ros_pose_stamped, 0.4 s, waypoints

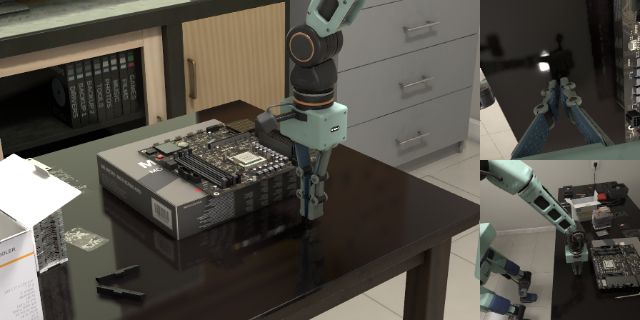R 550 -19 793, 1 -1 -100, 100 4 1, 5. Camera -322 778 1416, 73 -54 -42, -61 -80 -2
pose: {position: {x: 0.5501, y: -0.0193, z: 0.7933}, orientation: {x: 0.692, y: 0.722, z: -0.001, w: 0.005}}
gripper: {position: 0.0053}

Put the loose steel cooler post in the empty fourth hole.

pose: {position: {x: 0.5693, y: -0.0139, z: 0.8738}, orientation: {x: 0.529, y: 0.848, z: -0.002, w: 0.005}}
gripper: {position: 0.0000}
